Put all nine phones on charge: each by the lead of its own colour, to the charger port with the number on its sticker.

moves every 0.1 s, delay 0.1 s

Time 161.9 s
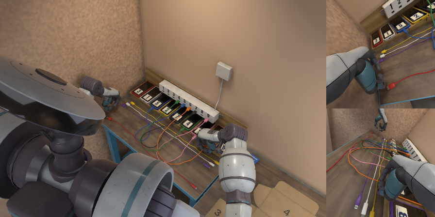C547 R547787449493600499434496575000t524547634i528565636m509555589e558750323 L424782518491599494446490417004t524459633i527424635m509446593e362759406

R506500505
R507500507
R508499508
R509499509
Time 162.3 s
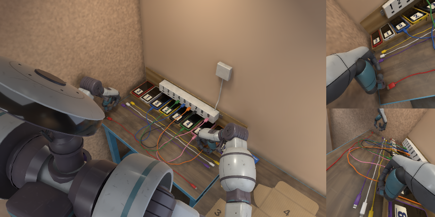C547 R548787450493600499434496575000t525547634i528565636m509554588e558750324 L424782518491599494446490417004t524459633i527424635m509446593e362759406

R509499508
R509499507
hold
R508498506t498507496i501494496
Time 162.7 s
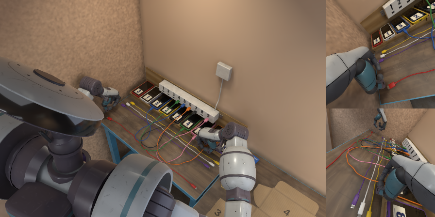C547 R549787451493600499434496575000t527546634i528566636m509554588e558749325 L424781517491599494446490417004t524459633i527424635m509446593e362759406

hold
Rt499508496i501492495m500500499
hold
hold
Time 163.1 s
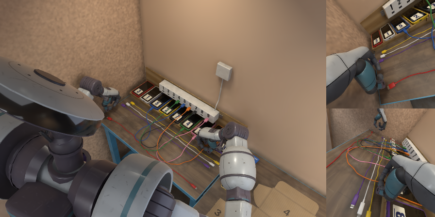C547 R549787452493600499434496575000t526546634i528566637m509554588e559749325 L424781518491599494446490417004t524459633i527424635m509446593e362759406

Rt499509495i502491494m500500499
hold
Rt499511495i502490494m500500499
hold
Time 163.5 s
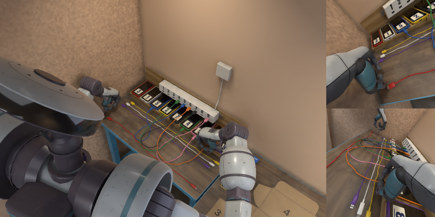C547 R549787452493600499434496575000t527546634i528566636m509555587e559749325 L424781518491599494446490417004t524459633i527424635m509446593e362759406

Rt499511494i501489493m500500499
hold
Rt498512493i501487492m500500499
hold
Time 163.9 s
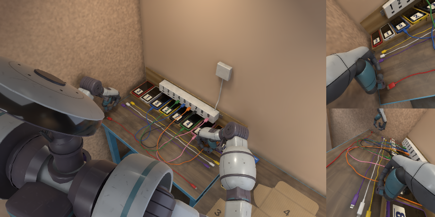C547 R549787452493600499434496575000t527546634i528567637m509555586e559749325 L424782518491599494446490417004t524459633i527424635m509446593e362759406

Rt498514493m500500499
hold
Rt497515492i497488492m500500499
R502500502t498508496i496491494
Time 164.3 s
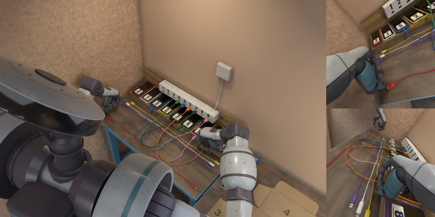C547 R550787452493600499435496575000t530546634i534565636m509555585e559749325 L424782518491599494446490417004t524459633i527424635m509446593e362759406

R499500499t501500500i501499500m500500501
R499500499t503499500i505499500m500500501
Ri503500500
Rt501498500i502501500
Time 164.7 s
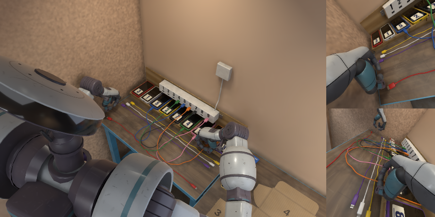C547 R549787451493600499435496575000t529546634i532565637m509555585e559749324 L424782518491599494446490417004t524459633i527424635m509446593e362759406

Rt500498500i501502500
Rt497495499i498509499m500500504
R500500500t496492499i496511499m500500505
Rt496494499i495508499m500500505
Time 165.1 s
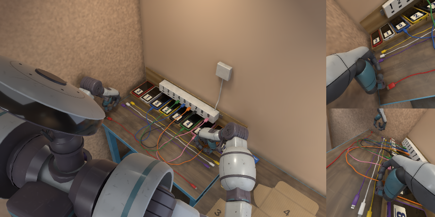C547 R549787451493600499434496575000t529543634i533569636m509554586e558750324 L424782518491599494446490417004t524459633i527424635m509446593e362759406

Rt497498500m500500504
Rt499501500i498501500
Rt499502500i498500500
Ri498500500
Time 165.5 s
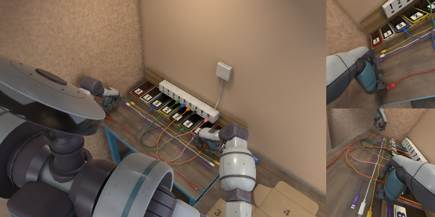C547 R549788451493600499434496575007t525538634i528576636m509554592e558750324 L424782518491599494446490417004t524459633i527424635m509446593e362759406

hold
Rt500501500
R499499498
R498498494
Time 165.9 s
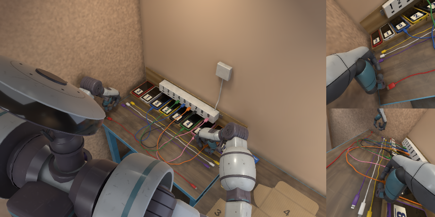C547 R549787451493600499434496575005t524540633i527576635m509554593e558750324 L424782518491599494446490417004t524459633i527424635m509446593e362759406

R497498494
R498498496
hold
hold
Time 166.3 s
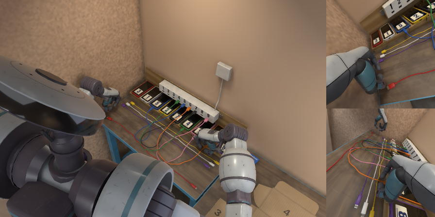C547 R548787449493600499434496575005t524540633i526576635m509554593e559750322 L424782518491599494446490417004t524459633i527424635m509446593e362759406

hold
Rt500503500i500496500
Rt500505500i501495500
Ri501495500
Rt500504500i501495500
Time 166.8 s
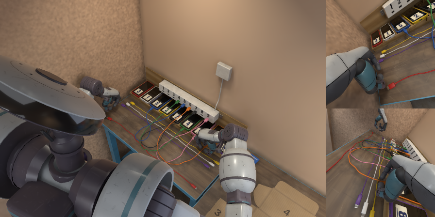C547 R548787449493600499434496575001t524543633i527573636m509554593e559750322 L424782518491599494446490417004t524459633i527424635m509446593e362759406

Rt500503500i500495500
Rt500503500i500495500
Rt500504500i500496500
Rt500504500
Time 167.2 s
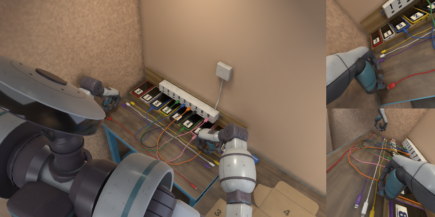C547 R548787449493600499434496575000t524547634i527567636m509554593e559750322 L424782518491599494446490417004t524459633i527424635m509446593e362759406

Rt500501500i500499500
Rt500504497i501495497m500500499
Rm500500498
Rm500500497
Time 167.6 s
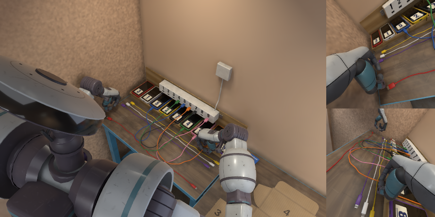C547 R548787449493600499434496575000t524549634i527566636m509554592e559750322 L424782518491599494446490417004t524459633i527424635m509446593e362759406

Rt500504498
hold
R501500502
R503500504m500500499
R505499506
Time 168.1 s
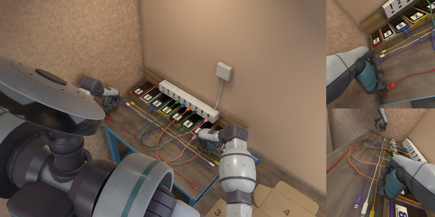C547 R548787449493600499434496575000t524548633i528566636m509554590e559750322 L424782518491599494446490417004t524459633i527424635m509446593e362759406

R507498507
R507499507
R506499505
hold
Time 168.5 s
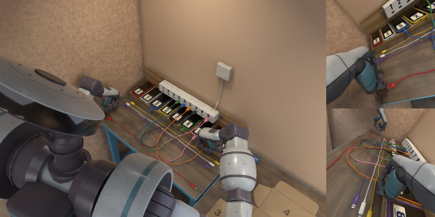C547 R549787451493600499434496575000t526548634i528566636m509554589e559749324 L424782518491599494446490417004t524459633i527424635m509446593e362759406

hold
Rt499506497i501494496
hold
Rt499507497i501493496m500500499
R504499504
R504498505t500508496i502492495m500500498
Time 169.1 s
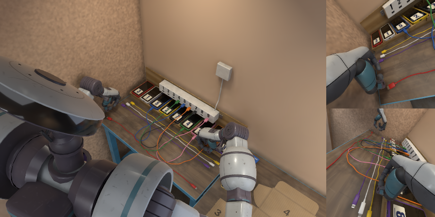C547 R549787451493600499434496575000t526548634i527566636m509554588e559749324 L424782518491599494446490417004t524459633i527424635m509446593e362759406

hold
R506500503
hold
R504499505t498507497i500493496
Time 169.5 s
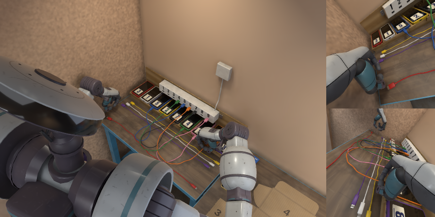C547 R549787451493600499434496575000t527548634i528566636m509554587e559749325 L424782518491599494446490417004t524459633i527424635m509446593e362759406

hold
R506499504t498508496i501492495
R508500504t498506497i501494496
R507500506t498505498i501495497m500500501
